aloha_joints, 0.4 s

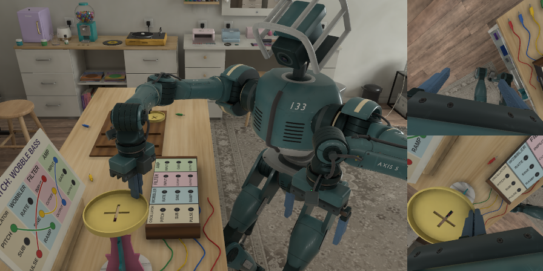R joints 102 12 -90 52 -81 99 118, 588 -99 240, -1 1 -100, -98 -21 0, 1. L joints 109 64 -90 118 105 -101 56, 377 268 234, 0 0 -100, 0 -100 0, 110. Torso joints 296. Base. Camera 979 487 787, -64 -59 -49, -69 73 2
[1.901, 1.118, -1.573, 2.062, 1.841, -1.760, 0.970, 1.00, 1.788, 0.216, -1.578, 0.902, -1.416, 1.732, 2.063, 0.01, 0.296, 0.000, 0.000, 0.000]

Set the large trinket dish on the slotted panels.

[1.901, 1.118, -1.573, 2.062, 1.841, -1.760, 0.970, 1.00, 1.769, 0.235, -1.584, 0.939, -1.424, 1.709, 2.079, 0.00, 0.296, 0.000, 0.000, 0.000]
